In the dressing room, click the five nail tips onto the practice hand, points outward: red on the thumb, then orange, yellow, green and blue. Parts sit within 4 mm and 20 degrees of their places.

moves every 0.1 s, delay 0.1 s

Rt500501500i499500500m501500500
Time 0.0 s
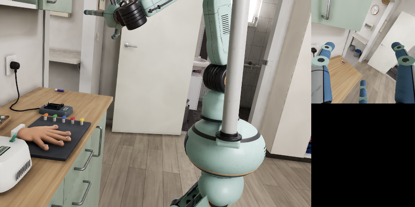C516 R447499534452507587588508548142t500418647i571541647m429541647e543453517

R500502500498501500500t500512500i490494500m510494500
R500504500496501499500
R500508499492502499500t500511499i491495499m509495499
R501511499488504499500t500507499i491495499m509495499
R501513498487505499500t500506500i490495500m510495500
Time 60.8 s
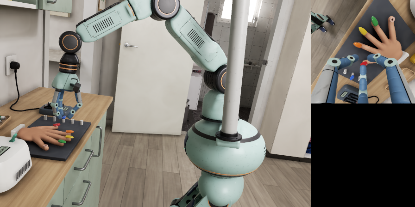C516 R426586479498599489401496483025t500479646i518510646m482510647e501482507

R489494546498485501500
R491495540498486501500
R492496534497486502500
R494498524498488502500
R496499516499490501500
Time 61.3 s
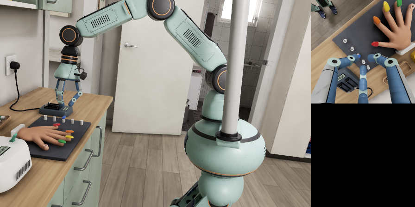C516 R420583500499598483410492458026t500479646i518510646m482510647e499483519

R499499506499494500500
R500500502
hold
hold
hold
R499506499
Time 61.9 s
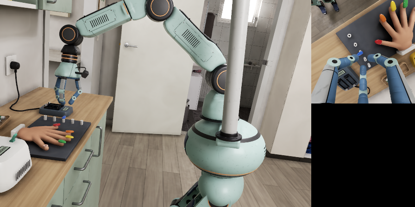C516 R419583503500598481413491452026t500479646i518510646m482510647e498484521

R499513500
R499520500
R500525500500501500500
R500525500
R500521500
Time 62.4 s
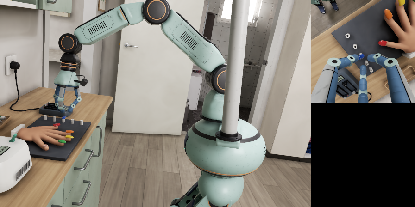C516 R419592502500598481413491452026t500479646i518510646m482510647e495487521

R500515500
R500510500
R500506500
R500503500
hold
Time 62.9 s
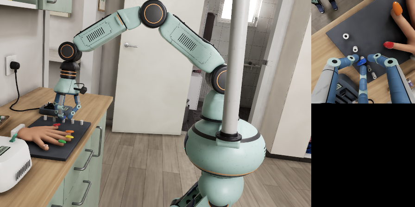C516 R419598502500598481413491452026t500479646i518510646m482510647e493491521

Rt500504500i497498500m504498500
hold
Rt500504500i497498500m504497500
Rt500504500i496498500m504497500
Rt500504500m504497500
Rt500504500i496498500m505498500
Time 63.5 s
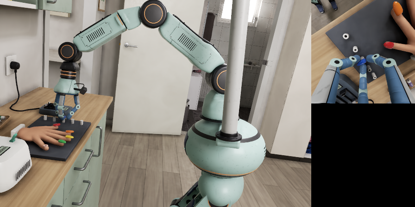C516 R419598502500598481413491452017t500484646i515508646m486508647e493491521

Rt500499500i496498500m501500500
Rt500502499i497498499m504498498
Rt500505497i494496496m508495495
Ri495497497m507495496
Rt500504498i496498497m505496497
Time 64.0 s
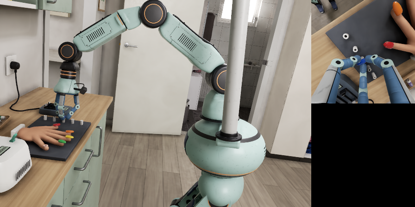C516 R419598502500598481413491452012t500486646i512507647m488507647e493491521

R500499500t500503499i497499498
R500498500
R500498500
hold
Rt500504498
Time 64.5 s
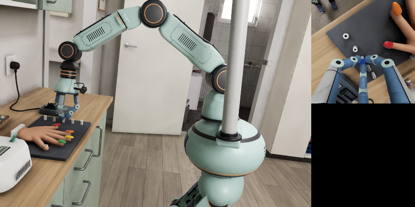C516 R419598502500598481413491452012t500486646i512507646m489507647e493491521

Ri496498498m505495497
hold
R500498500
R500495500500502500500t500504498
R501491500500510501500
